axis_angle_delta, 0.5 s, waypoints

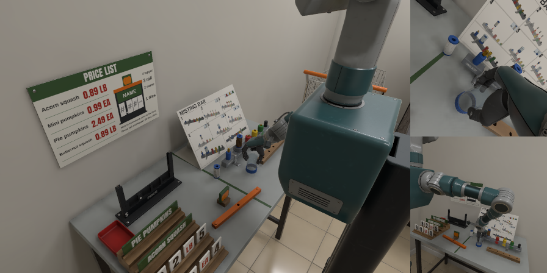R 366 -341 75, -1 0 -100, 100 4 -1, 41, tips 16 19 124, 24 74 125, 6 75 125, -10 43 56, -22 42 51. Base. Camera -9 523 833, 49 -66 -57, -80 -60 0

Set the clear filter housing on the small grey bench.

position: 0.0 0.0 -1.1; rotation: 0.00 0.23 -0.97 0.6; gripper: 2.7; thumb: 0.1 1.8 -0.4; index: -0.1 -0.8 -0.2; middle: 0.1 -0.9 -0.3; ring: 0.0 0.0 0.0; little: 0.1 0.0 0.0
base: 0.0 0.0 0.0
